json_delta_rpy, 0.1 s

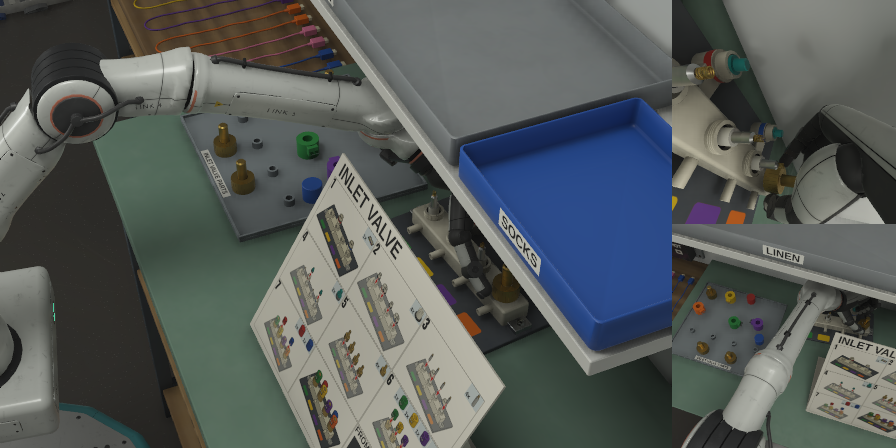R 838 -158 63, -1 -70 -72, 100 -3 2, 27, tips 21 33 177, 22 99 178, 9 63 97, -14 59 86, -31 56 78. Base. Camera 407 -1131 1130, 14 72 -68, 98 -22 -3

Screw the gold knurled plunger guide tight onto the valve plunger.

{"arm": {"position": {"x": -1.0, "y": -0.5, "z": 0.0}, "rotation": {"roll": -2.1, "pitch": 0.1, "yaw": 4.1}, "grip": 0.19, "ring": {"ring_x": 0.1, "ring_y": 1.0, "ring_z": 3.0}}}
